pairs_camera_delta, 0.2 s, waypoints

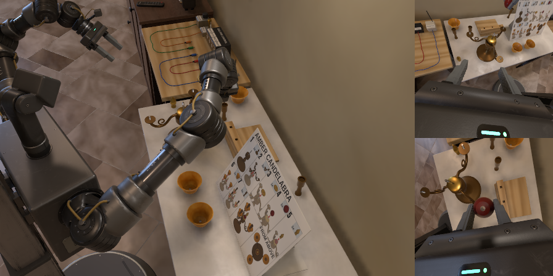R 37 -139 1420, -10 32 94, 97 -19 17, 42. L -353 -328 1483, 73 58 36, -23 70 -67, 70. Base. Camera 1215, -1 -69 -72

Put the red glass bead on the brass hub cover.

R: position x=-90 y=-29 z=+42 rotation rx=+0.1 ry=-2.8 rz=-2.9 grip=-8 | L: position x=+0 y=-1 z=+0 | base forward=+0 left=+0 turn_left=+0.0
